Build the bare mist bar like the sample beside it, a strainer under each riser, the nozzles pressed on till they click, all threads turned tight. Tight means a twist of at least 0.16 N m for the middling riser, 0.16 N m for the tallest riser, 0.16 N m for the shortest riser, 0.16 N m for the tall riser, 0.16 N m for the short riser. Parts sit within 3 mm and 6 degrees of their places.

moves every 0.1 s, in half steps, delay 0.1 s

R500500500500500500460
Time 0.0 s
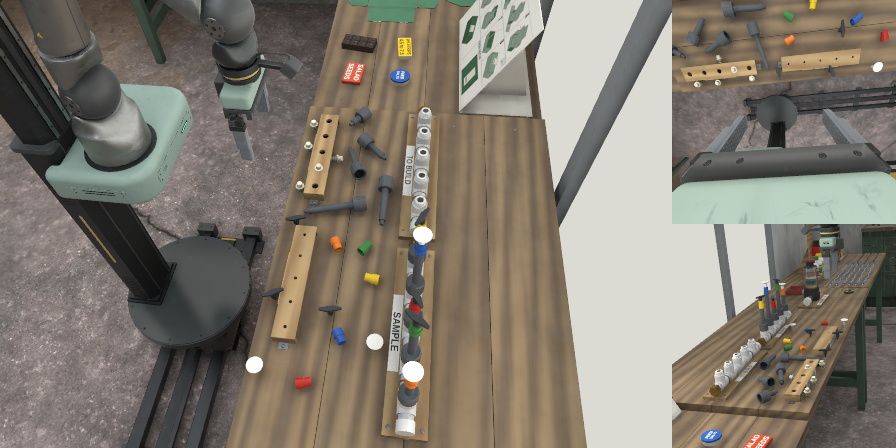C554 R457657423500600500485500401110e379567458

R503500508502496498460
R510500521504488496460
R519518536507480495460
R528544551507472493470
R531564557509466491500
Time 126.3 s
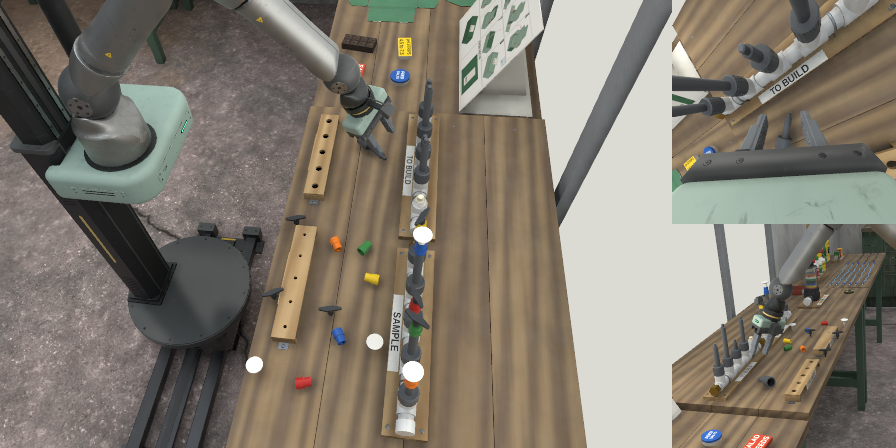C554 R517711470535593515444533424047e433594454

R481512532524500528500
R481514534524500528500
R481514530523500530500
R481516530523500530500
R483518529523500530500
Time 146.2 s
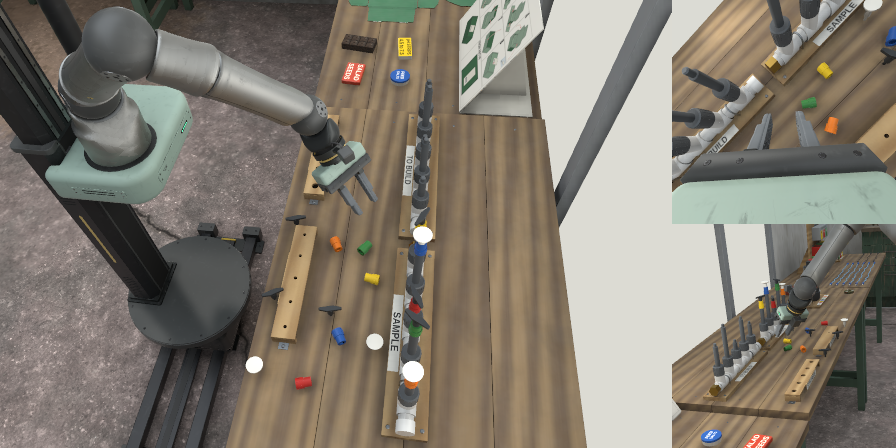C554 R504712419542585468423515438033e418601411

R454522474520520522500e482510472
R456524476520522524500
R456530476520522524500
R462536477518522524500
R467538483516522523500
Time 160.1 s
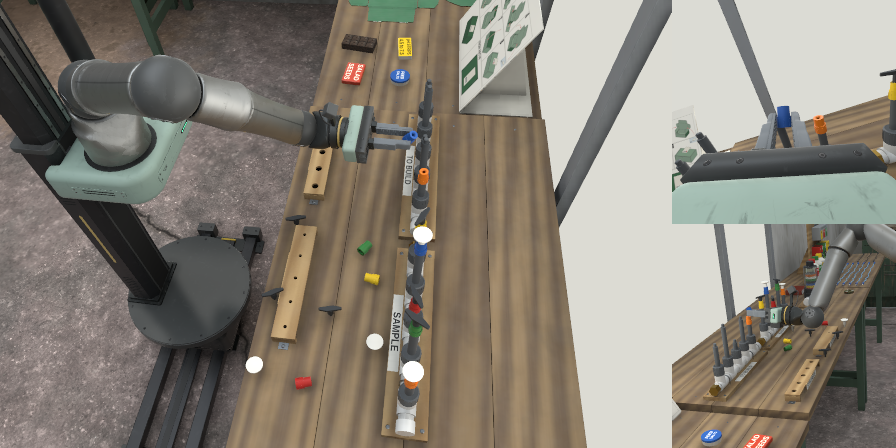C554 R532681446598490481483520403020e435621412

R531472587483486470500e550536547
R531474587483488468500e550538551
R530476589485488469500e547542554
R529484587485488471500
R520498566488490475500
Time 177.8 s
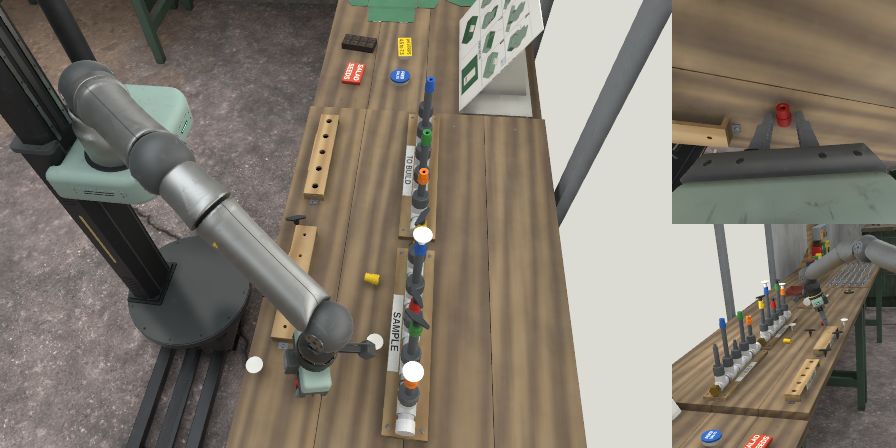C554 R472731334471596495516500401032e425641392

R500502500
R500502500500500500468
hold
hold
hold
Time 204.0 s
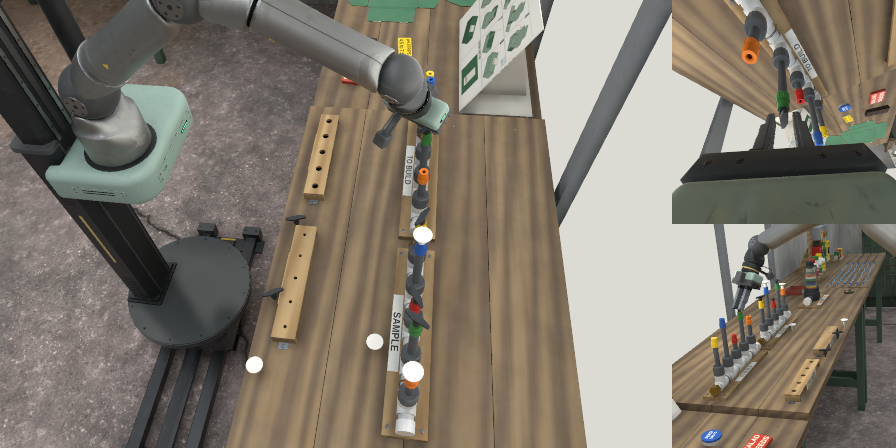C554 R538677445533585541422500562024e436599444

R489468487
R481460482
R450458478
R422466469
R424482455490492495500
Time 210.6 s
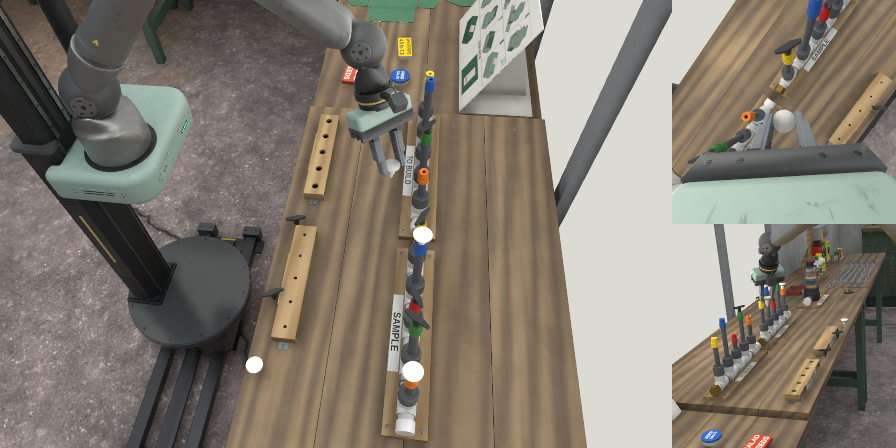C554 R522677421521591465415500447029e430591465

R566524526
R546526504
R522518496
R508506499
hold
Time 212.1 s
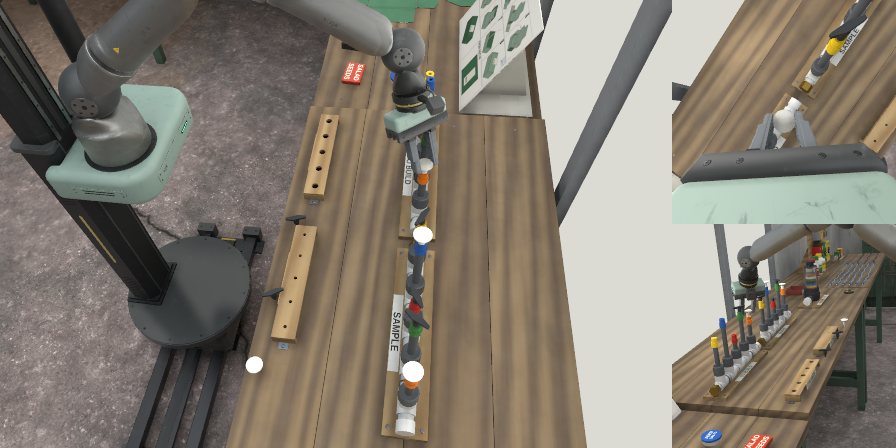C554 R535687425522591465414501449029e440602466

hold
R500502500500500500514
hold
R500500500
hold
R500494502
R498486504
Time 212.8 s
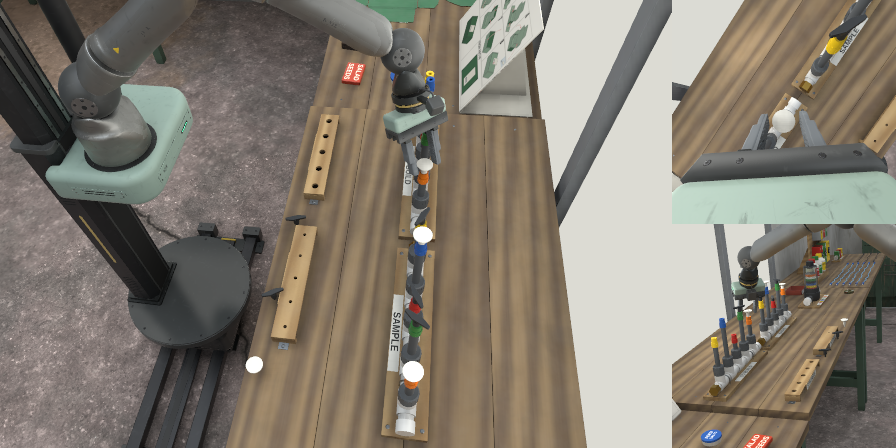C554 R535687425522591465414501449043e440601466

R495474508
R493462511
R477464512502492504500
R451478510501480512500
R431496504503472516500
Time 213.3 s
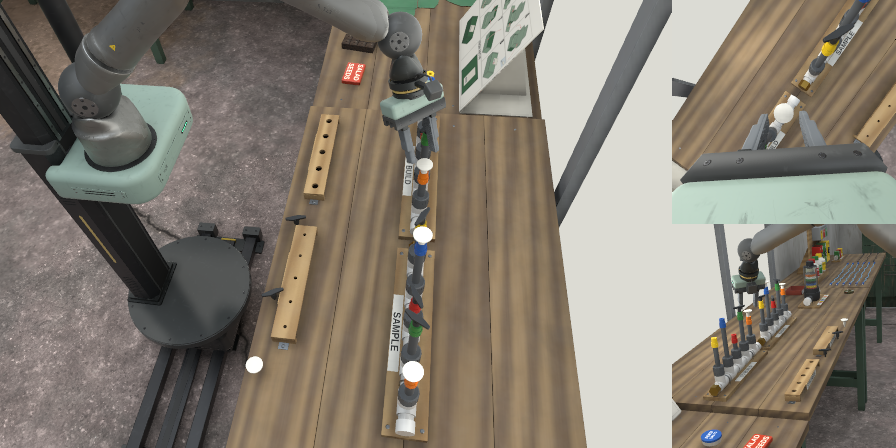C554 R531680428521592466416499445043e434595466

R428514502503468516500
R426526500503466516482
R426532498505466516500
R428534496505468516500
R430536496505468516500
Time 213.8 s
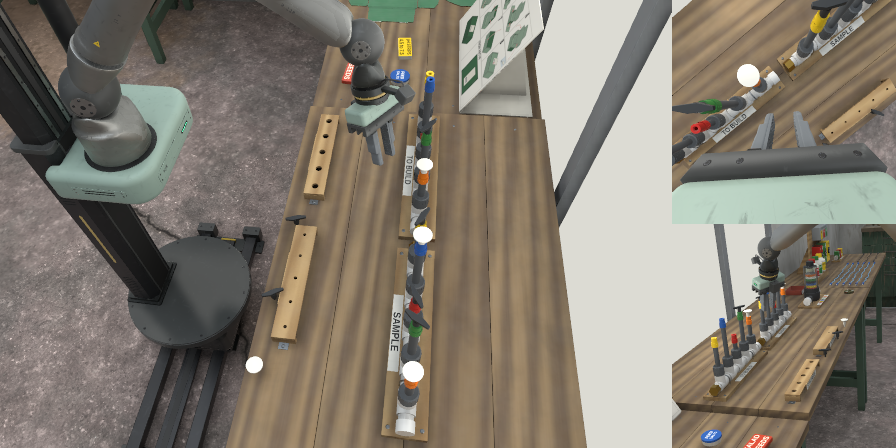C554 R513684429517595474436491424025e425586462

R430538496505466514500
R430538494505466514500
R432540494505466512500
R434542496507466513500
R434544496507468513500
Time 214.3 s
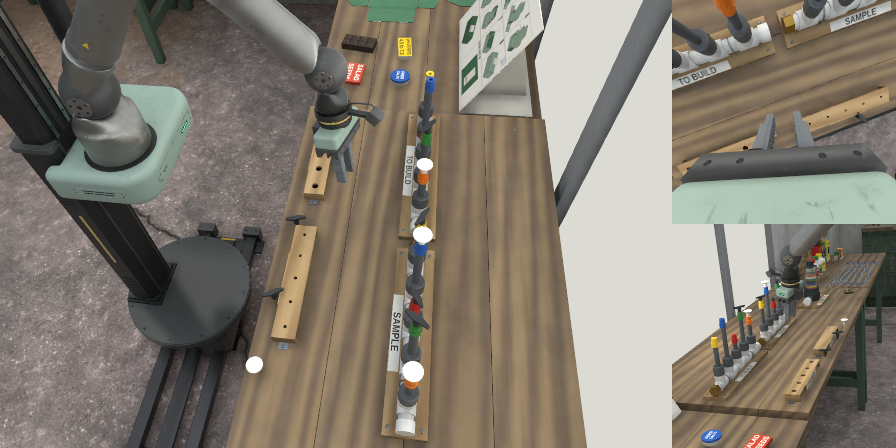C554 R494694428511598483465488407025e418582455

R436544494507466511500
R436546494507466511500
R438548495507466511500
R442552497509466509500
R444556495509466507500
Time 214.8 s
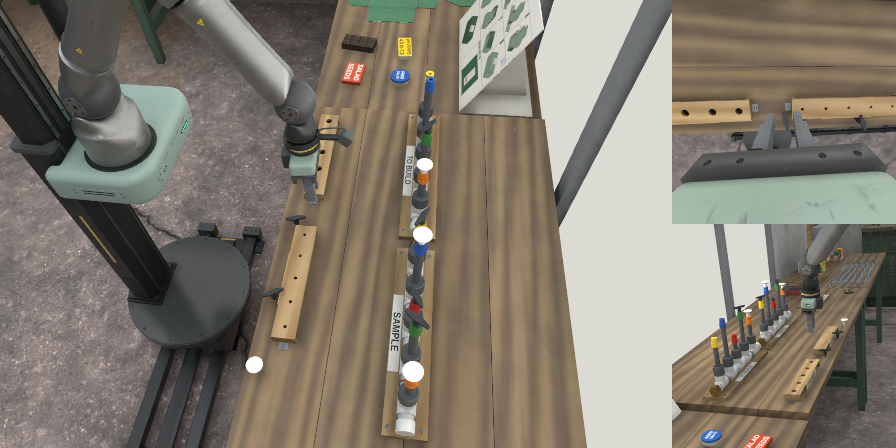C554 R475709426504600493501493400025e415582445

R454552496507470507500
R472544500505476507500
R486530501504484504500
hold
hold
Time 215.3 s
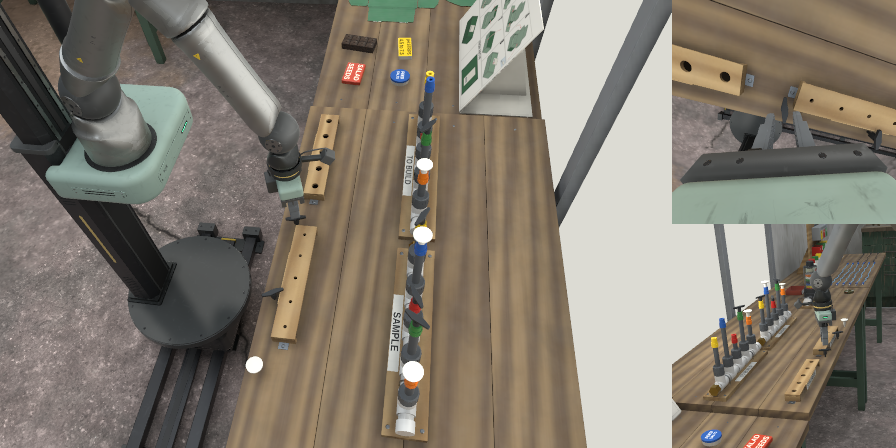C554 R466720426500600499523499403025e418585439

hold
hold
R502518498
R502534496502502500500
R502532498
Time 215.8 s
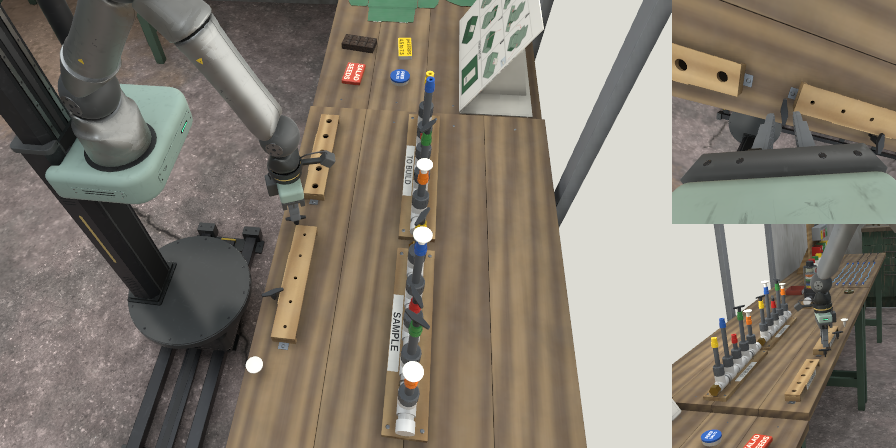C554 R466724426500600500523500403025e420588437

R500520500
R500512500
hold
R500502500
R500500500500500498475
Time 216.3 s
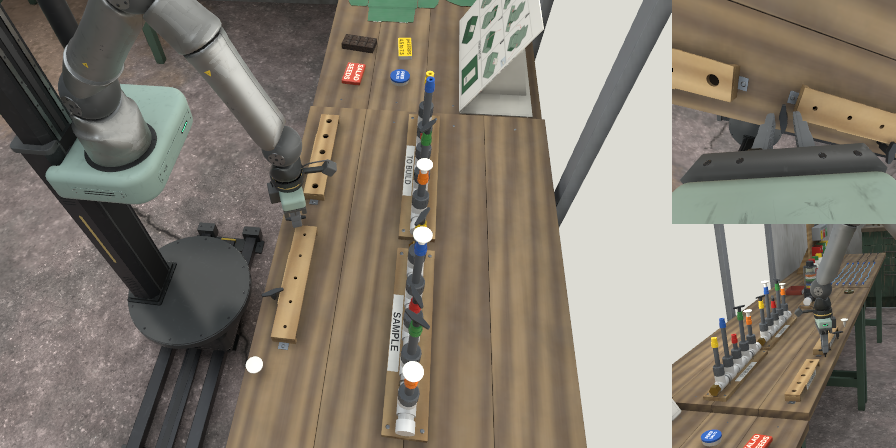C554 R466727426500600500523500403025e422590436

R500500500
hold
hold
R500498500
R500486500
R504472502
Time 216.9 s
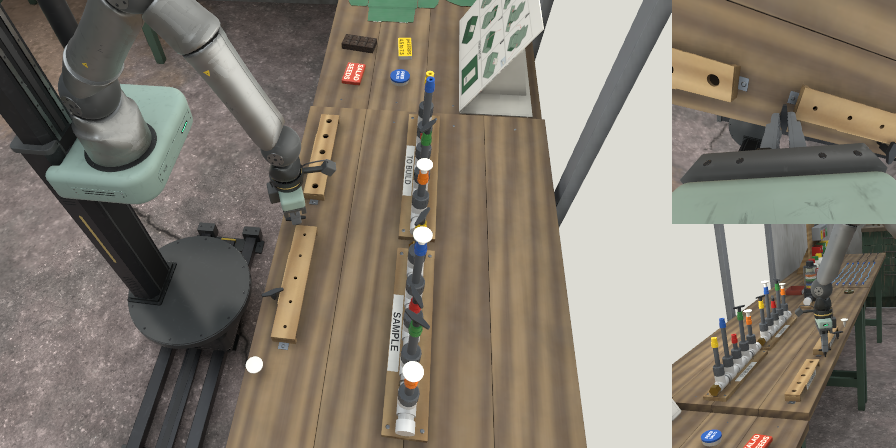C554 R466727426501600500523500403011e422589436

R523450512500498500500
R548434524500496502500
R563434532500494502500
R571442536
R575448537500496500500
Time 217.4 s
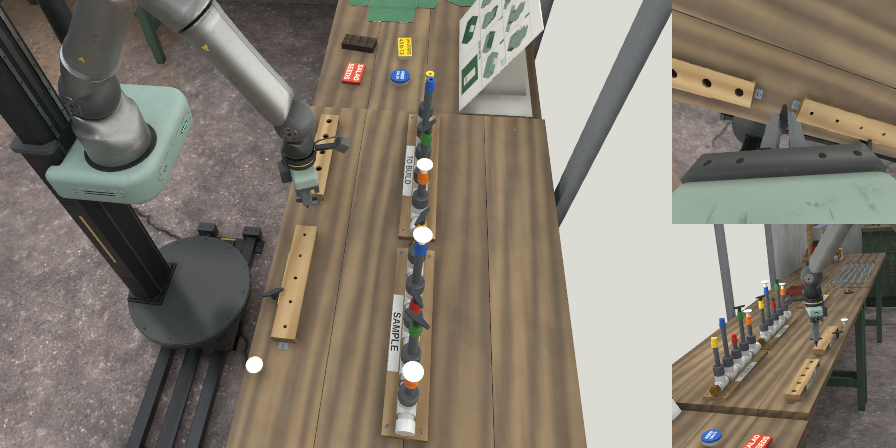C554 R477711431500600500526500403011e419585442

R579450539500494500500
R581454539
R579456539500496500500
R581458541500494498500
R581460541
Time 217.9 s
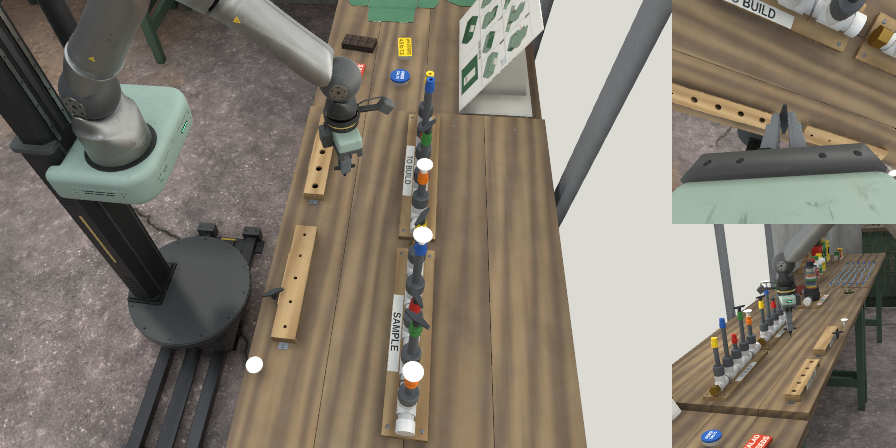C554 R499698441500600500530500405011e426589447

R583462541500496500500
R583462539500494500500
R585466542
R585470542500496500500
R587476542500496500500
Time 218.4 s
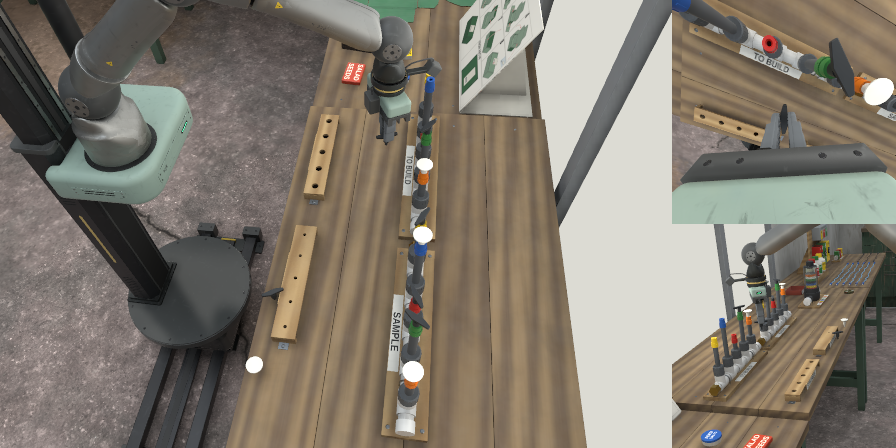C554 R520688451500600500533500406011e436597451

R585482542500496498500
R565500532500496498500
R542514520
R519512508
R506504503
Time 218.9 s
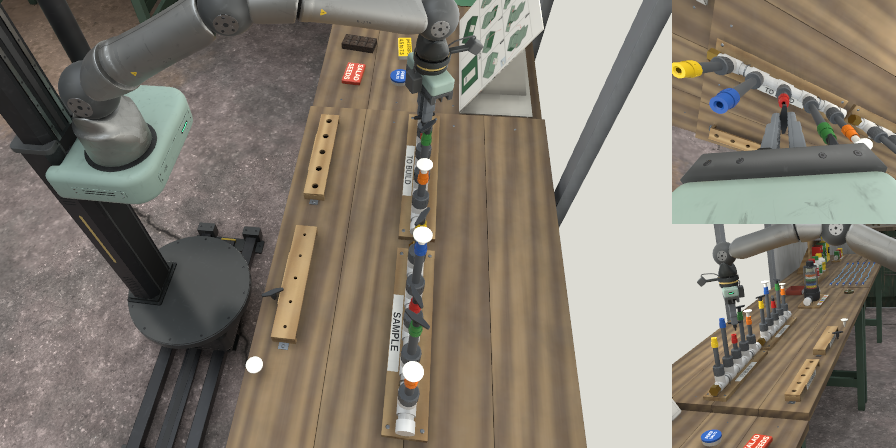C554 R540687461500600500537500407010e450617457

hold
hold
R502506500
R502510500
R502516500
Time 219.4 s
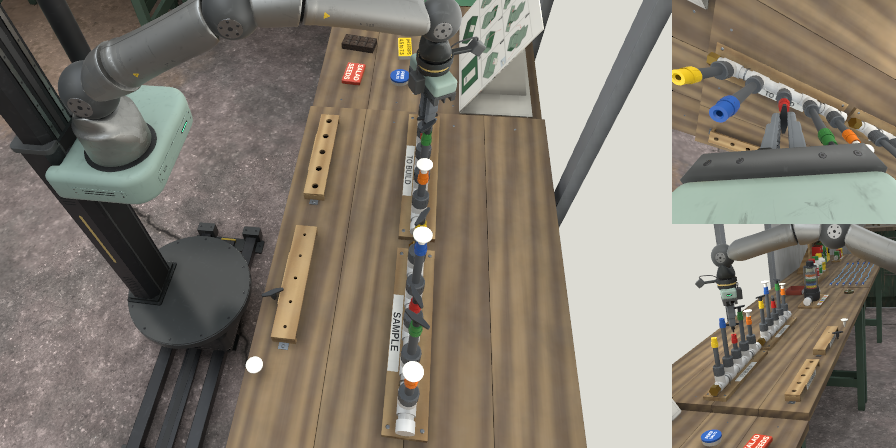C554 R540688461500600500536500407010e450617457

R500520500
R500520500
R500514498
R500508500
hold
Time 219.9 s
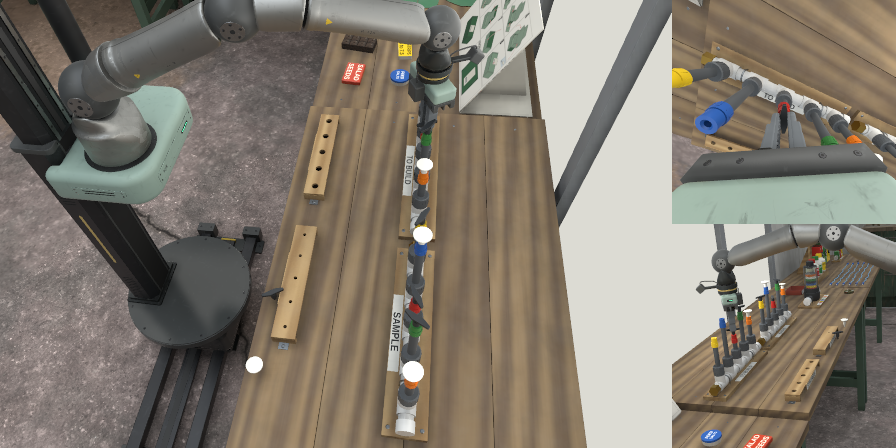C554 R540692461500600500536500407010e451618457

R500500500
hold
R500500500500498500514
hold
hold
hold
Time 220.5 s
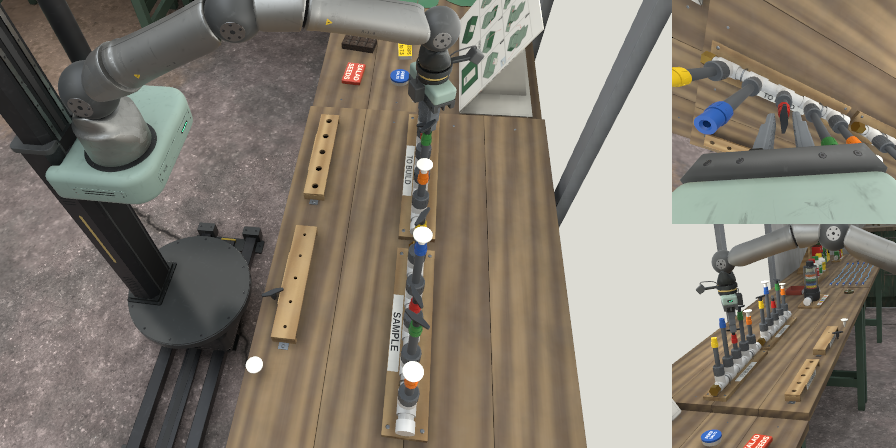C554 R540692461500600500537500407024e451618457

R500498500
R500490500
R500478500
R500466500
R494458499
R464454495
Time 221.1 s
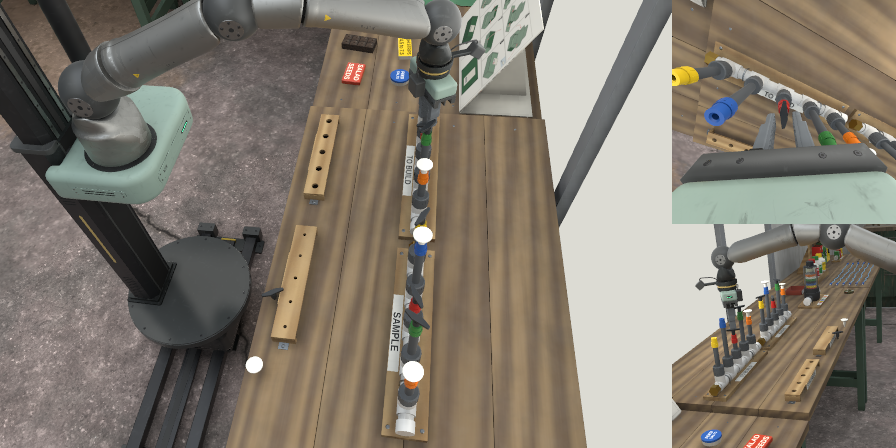C554 R540687461500600500537500407024e450616457

R429456484500502500500
R413468464500504500500
R412484448498508500520
R417496437494518495500
R420502431491526493500e429436482
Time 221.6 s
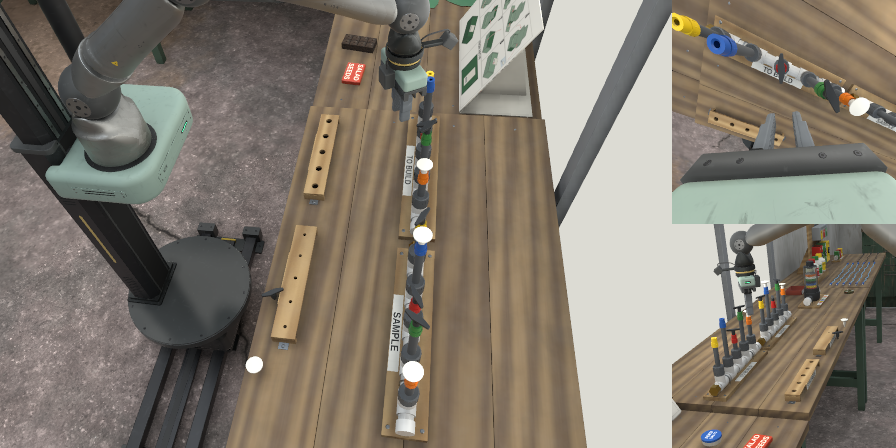C554 R520678452501600499532498405043e431592452

R424508427491530493500
R428512423491530491500
R428512423491530489500
R431514422493532489500
R435518420493532489500
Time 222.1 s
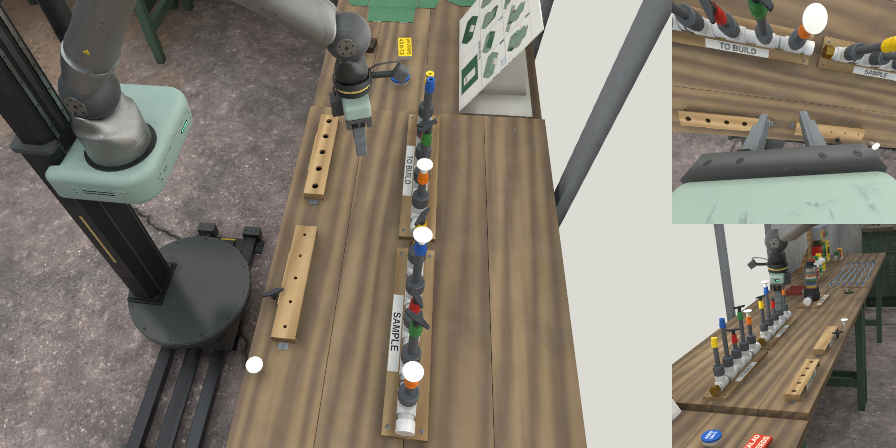C554 R499681432509599489504488401044e414580450

R435518418493530489500
R437520418493530487500
R437522416493530487500
R439522416493530487500
R441522417493530485500
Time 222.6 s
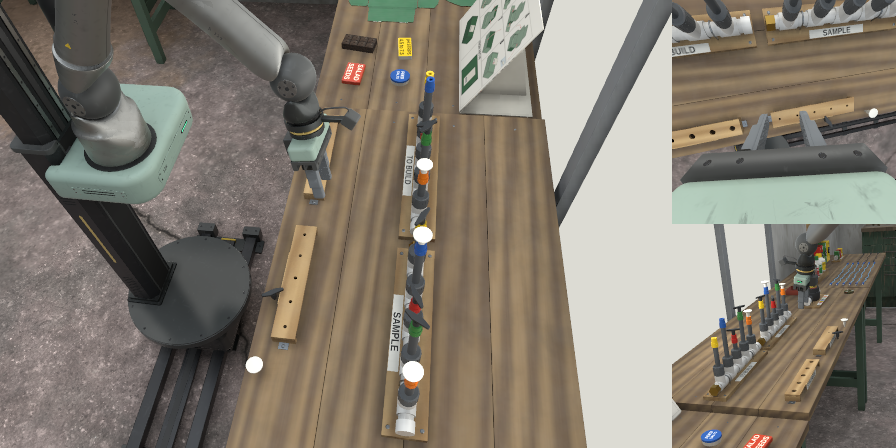C554 R483686412515597480476484404044e406576449

R443526415495530484500
R443528415495530484500
R445528415495528484500
R447528415495528484500
R450532411497528484500
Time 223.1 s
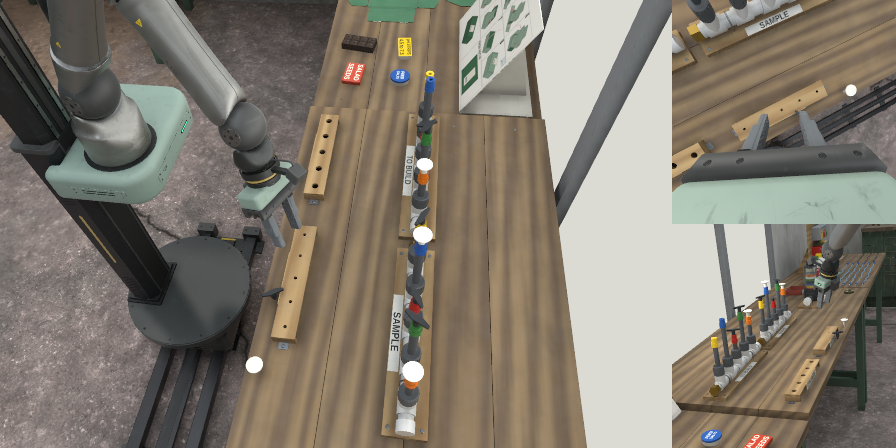C554 R466694386523592469445486418044e403576443

R452534411498528482500
R454536412498528482500
R456538412498528482500
R464540410498524482500
R468544411497520484500
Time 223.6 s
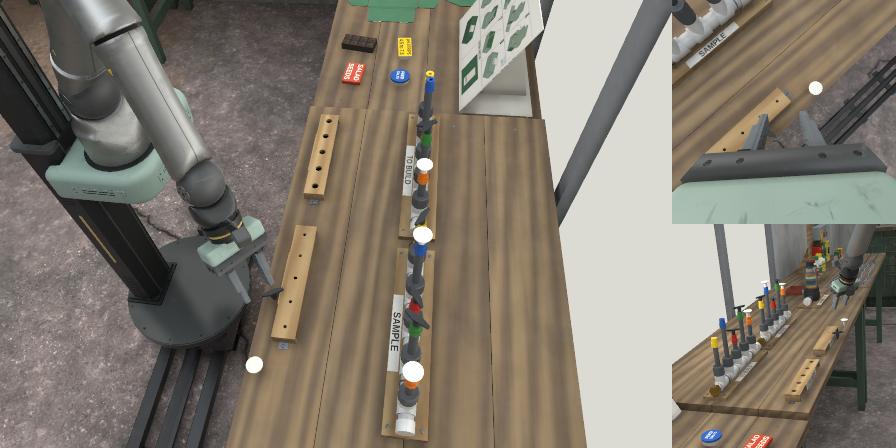C554 R454703364528588461425494434044e403580430

R477552414499512490500
R491558419
R507550440
R517538465
R513520485
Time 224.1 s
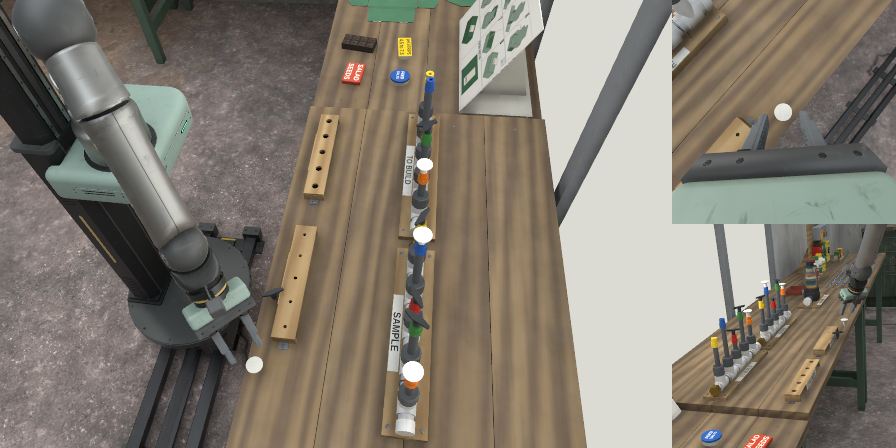C554 R450718341531585457419500441044e403594407

hold
hold
hold
R504518500
R506534501
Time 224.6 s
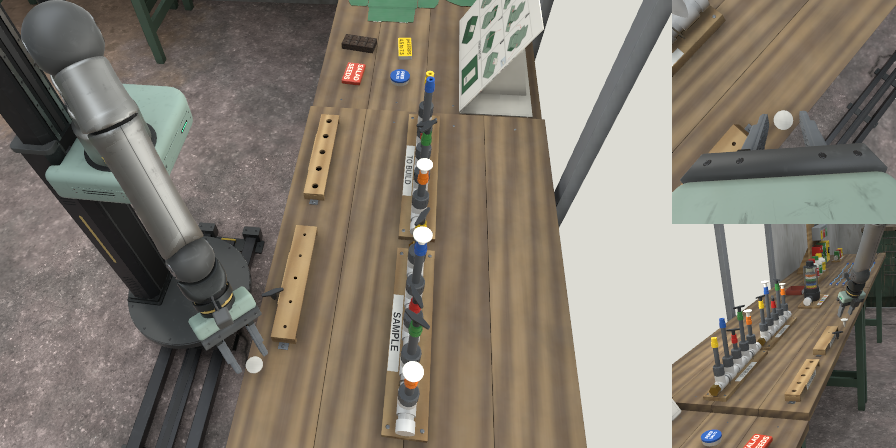C554 R451720340531585457419500441044e404595406

R506534501
R502520500
R500510500
R500504498
R500502500
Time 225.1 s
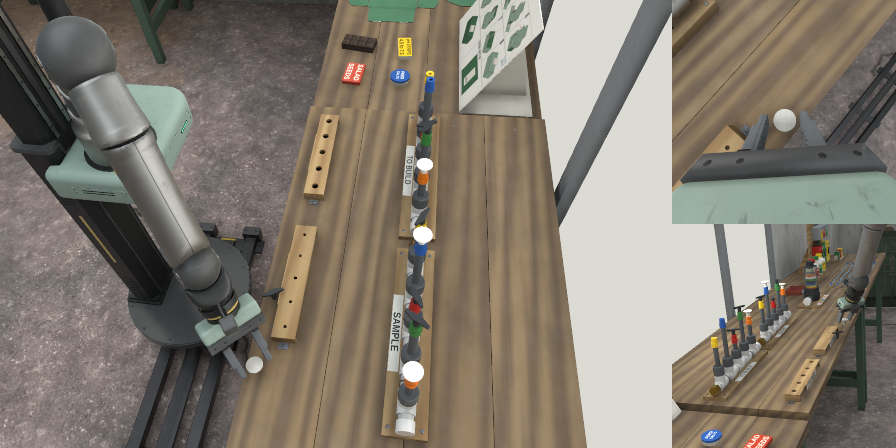C554 R452726340531585457419500441044e407599404

hold
hold
R500500500500500500460
R500500500500500500460
R500500500500500500468
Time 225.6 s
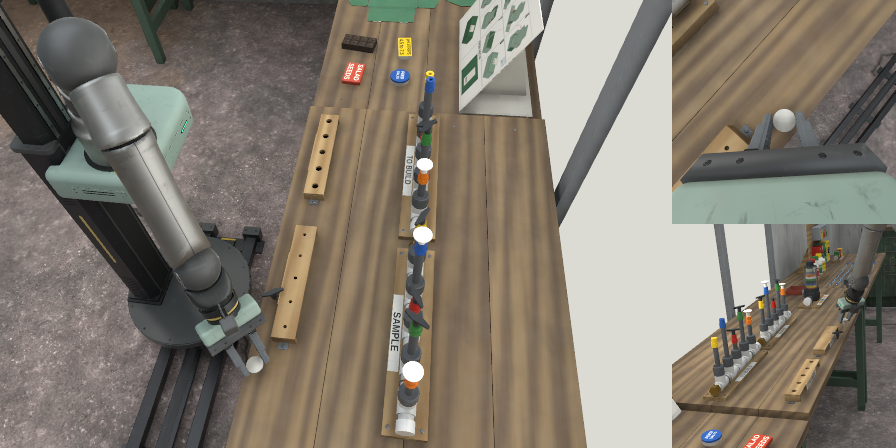C554 R452726340531585457419500441031e407599404

hold
R500496500
R500484500500498500500
R503468506500496502500
R521452532502490504500
R541442562504482504500
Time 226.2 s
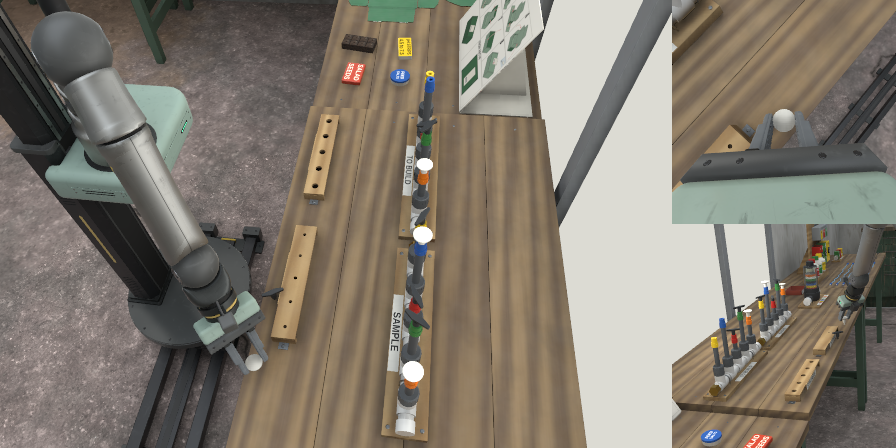C554 R452721342531585458421499439030e405594408

R549444579504478504500
R551450581504476504500
R557454585504476504500
R555456585504476504500
R555458587504476504500
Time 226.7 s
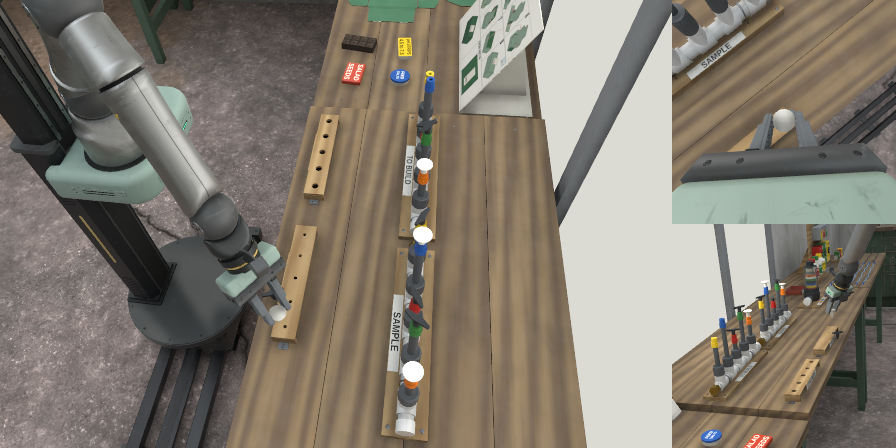C554 R465708361536587467434498425030e403586419

R557460585504476504500
R557460585504476502500
R557460587502476502500
R555462587502478502500
R559462587502476500500
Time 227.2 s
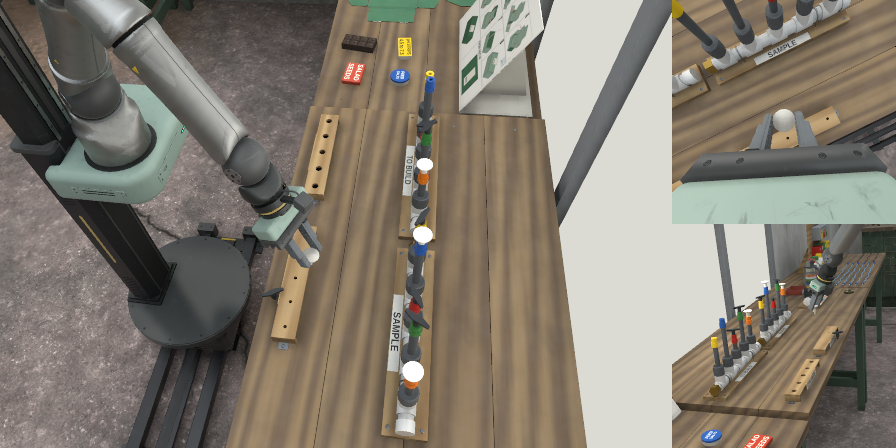C554 R481697384539589477452498412030e403580429

R557462587502476500500
R557462587502476500500
R559464587502476500500
R557464585502476498500e505502507
R556464589502476498500
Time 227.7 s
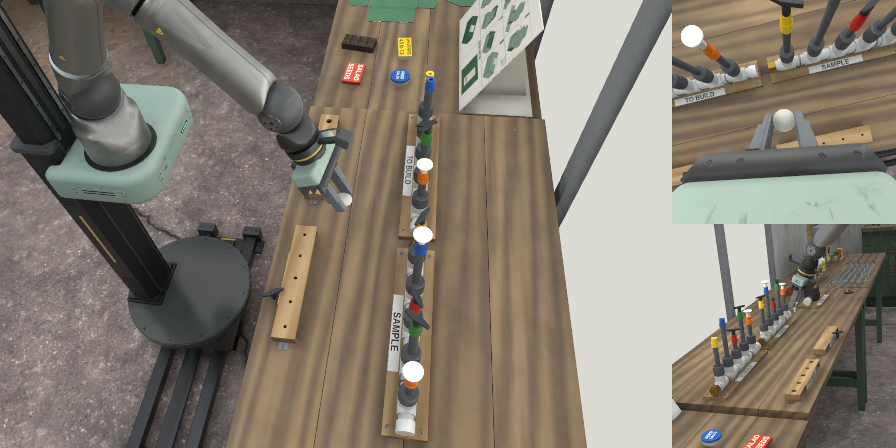C554 R499685411543590489476500403030e404578436

R557466587502478498500
R558466589502476498500
R556468589502476498500
R556468589500476496500
R558468589500476496500
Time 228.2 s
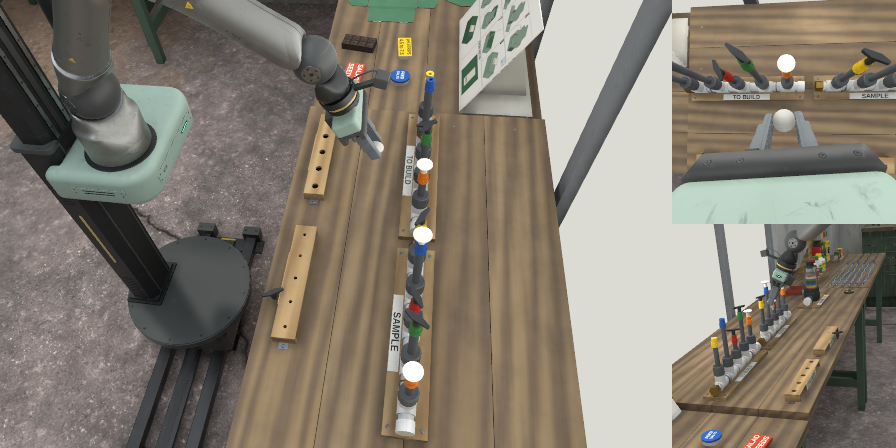C554 R515676435545589500498501400030e410580440

R558468589500476496500
R558470589501476494500
R558472589501478494500
R558474589503478494500
R558478591503476494500
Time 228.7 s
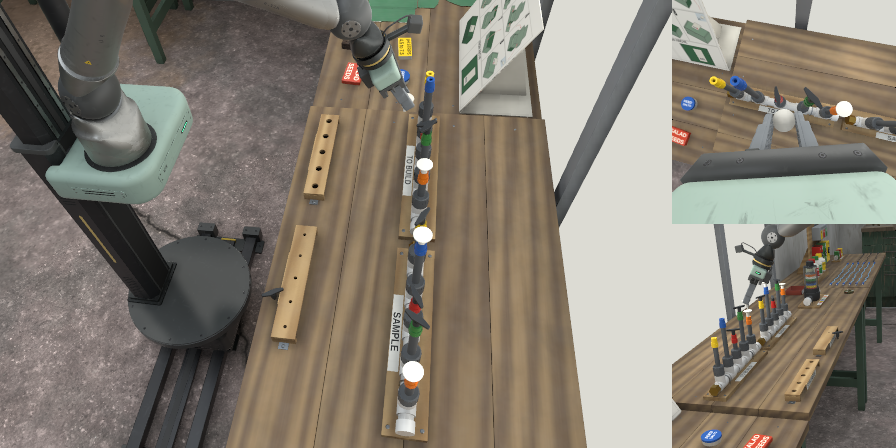C554 R531668460548587511520501402030e420586443

R557484587501478494500
R544496570501482494500
R530508549500486496500
R516508523
R505504507500498498500
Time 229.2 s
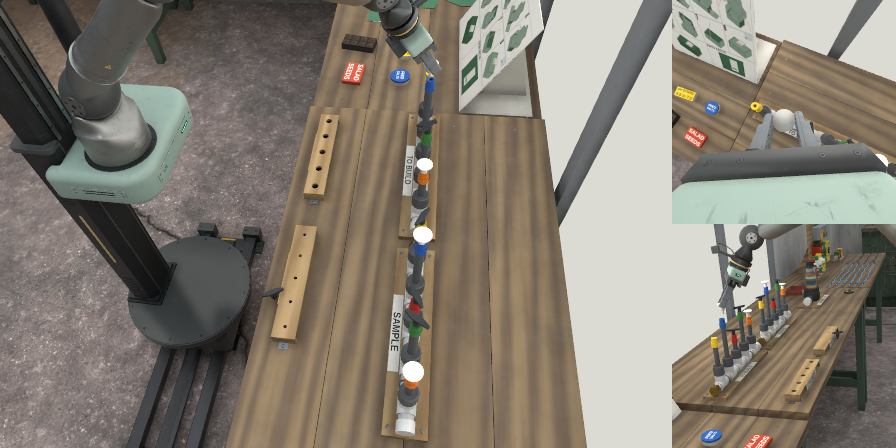C554 R543666478548585520537501407030e430593447

hold
hold
R498506500502504500500
R498514500502506500500
R498518500502504500500
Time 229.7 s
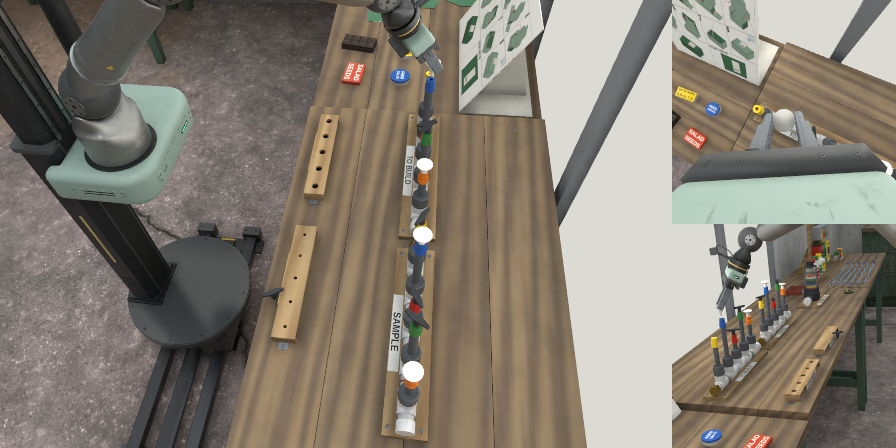C554 R543667478549585520536501407030e430592447

R500520502
R500518500
R500516500
R500508500
hold
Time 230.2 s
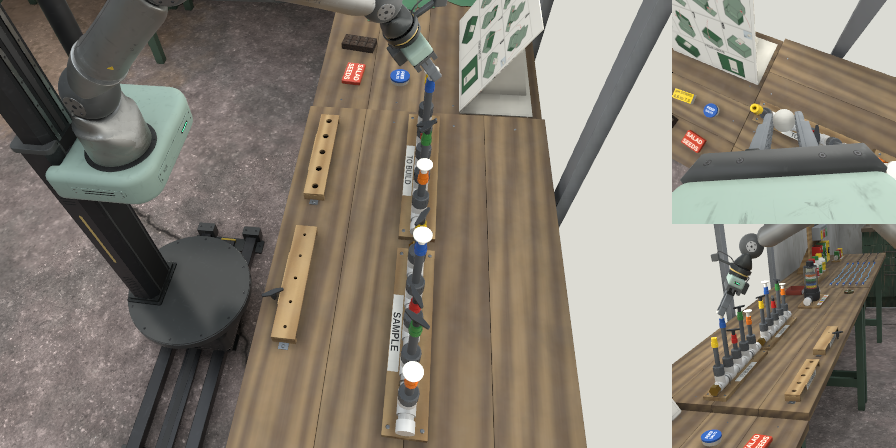C554 R543672479550585520534502406030e431593447

hold
R500500500500500500513
hold
hold
hold
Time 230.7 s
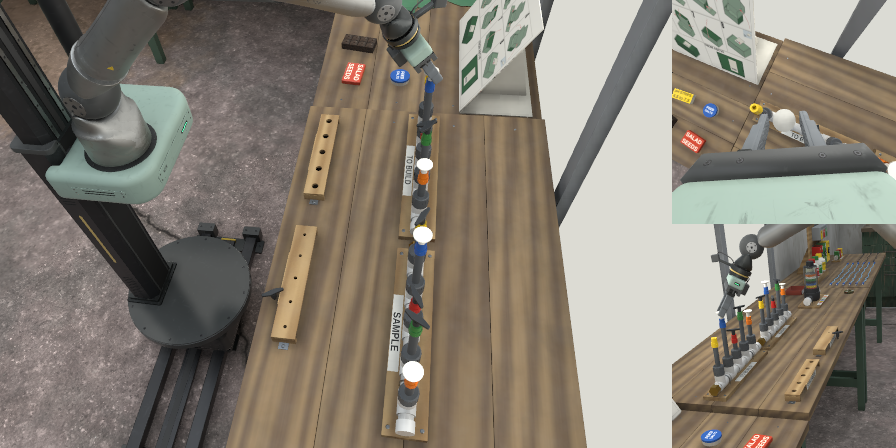C554 R543672479550585520534502406043e431593447

R496496498
R492486497
R486472495
R483462492
R466466473e464474479
R445486443500498500500
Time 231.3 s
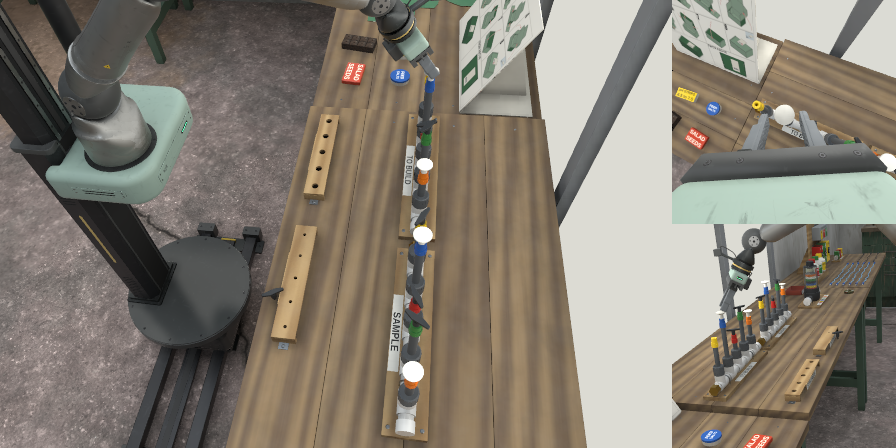C554 R540666477550585520534502406043e427590446

R432506424
R431522420500498500500
R431530420498496500482
R433534418
R433534420500498502500
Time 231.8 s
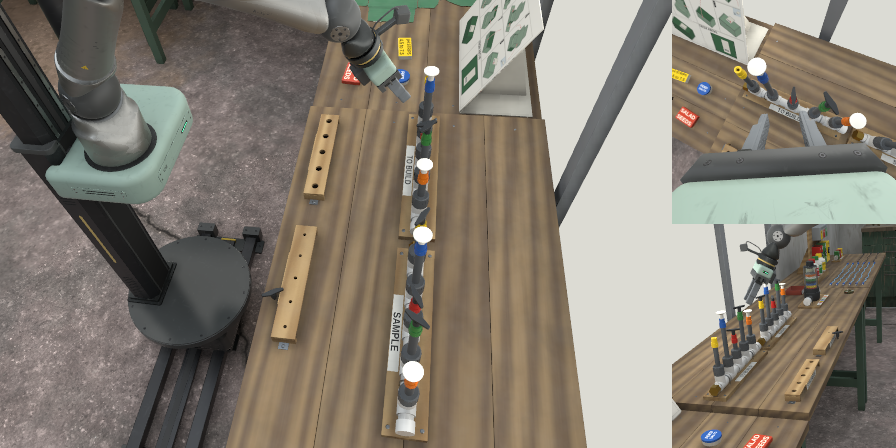C554 R521669456550584520537501407027e409582433

R435538420500498502500
R435538420500496500500
R435540422
R435542420500498502500
R437542420500498502500
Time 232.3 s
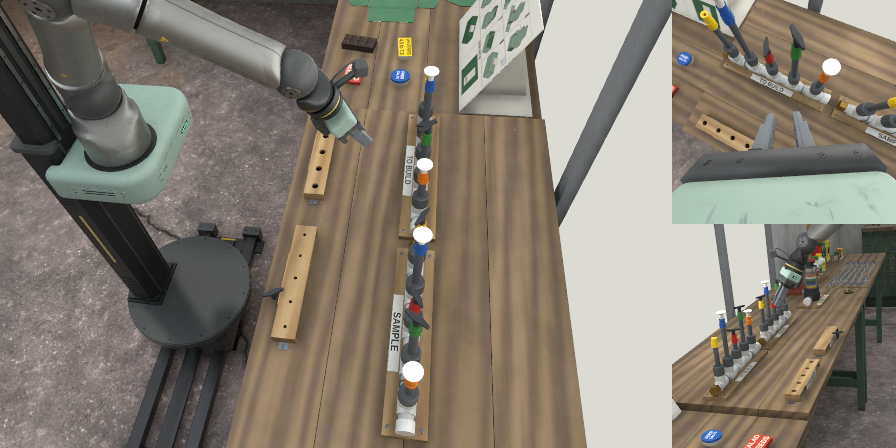C554 R504679437549584521538501408025e398582422

R437542420500496500500
R437544422
R437546422498498500500
R439546422
R439548422500498502500
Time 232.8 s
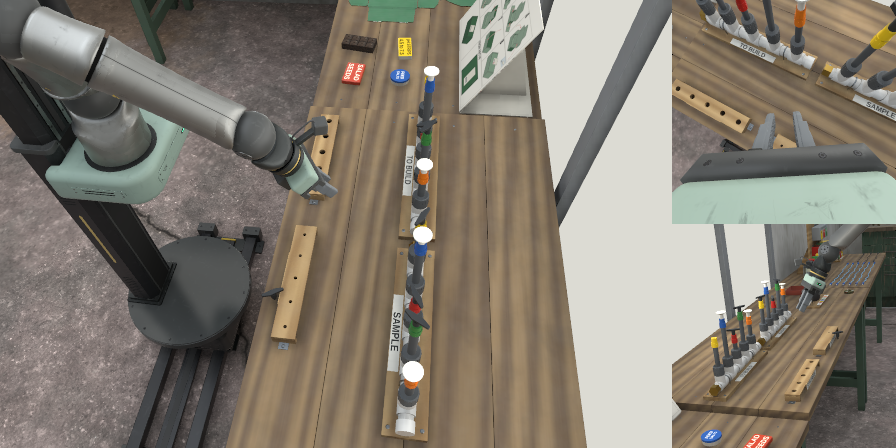C554 R485692413549585522541500409025e382589404

R439550422500498502500
R439552422500498500500e449544445
R438552424500496500500e446548447
R440554425e452548454
R444560429498498500500
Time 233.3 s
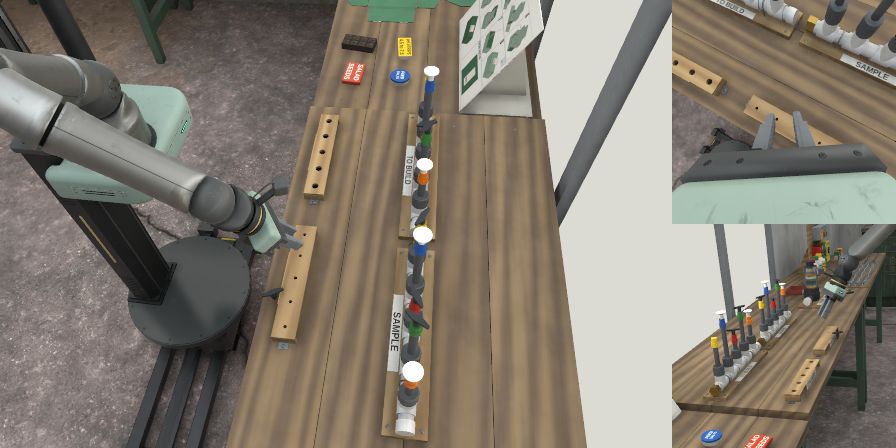C554 R469704394548585523543500410025e371598393

R453558440
R467550459
R482534478500498502500
R493516491
hold
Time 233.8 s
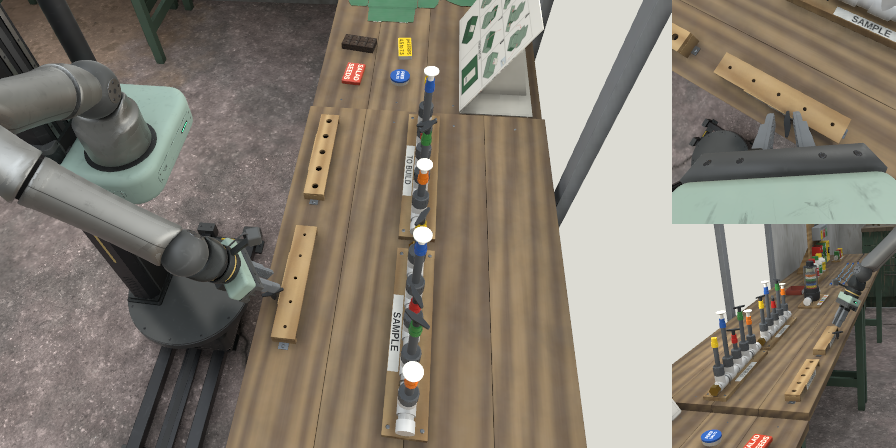C554 R458719380547585524545500411025e363610384

hold
hold
R504516498
R506532499500502498500
R504532498
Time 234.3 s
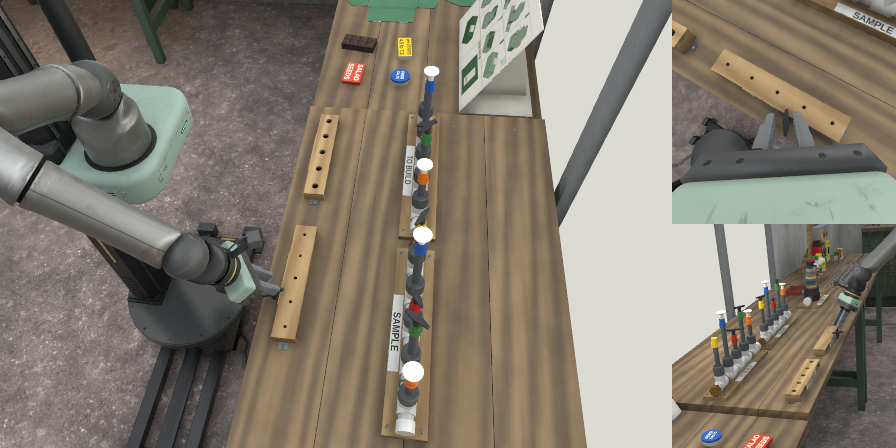C554 R458721380547585523545500411025e365612382

R500520500
R500510500
R500506500
hold
hold
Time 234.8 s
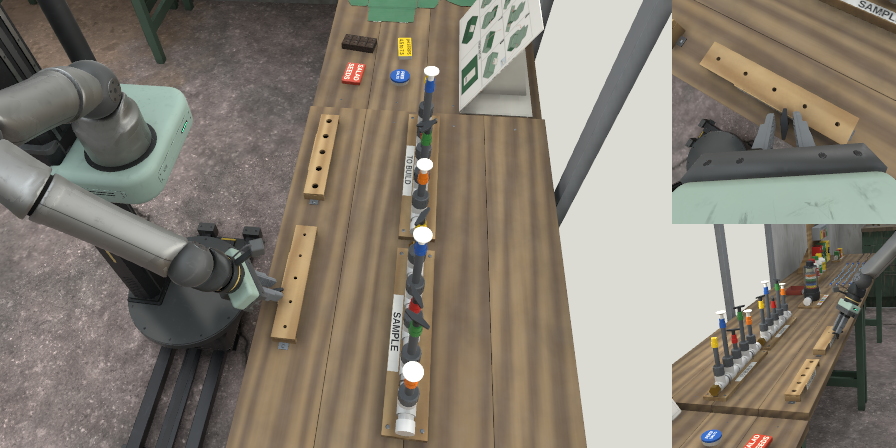C554 R458725380548585523544500410025e365614381

R500500500500500500475
hold
hold
hold
R500498500
R498486500
